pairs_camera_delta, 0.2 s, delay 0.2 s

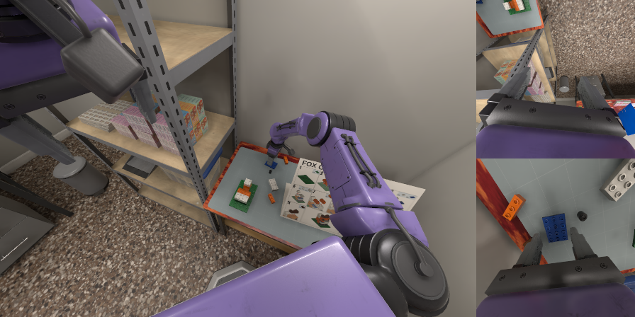R 196 5 907, 0 63 78, -56 65 -52, 57. L -168 -38 205, -22 45 87, -69 56 -46, 94. Base. Camera 756, 0 -63 -78

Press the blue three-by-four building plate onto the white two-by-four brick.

R: position x=-1 y=+14 z=+16 | L: position x=+0 y=+0 z=+0 | base forward=+0 left=+0 turn_left=+0.0
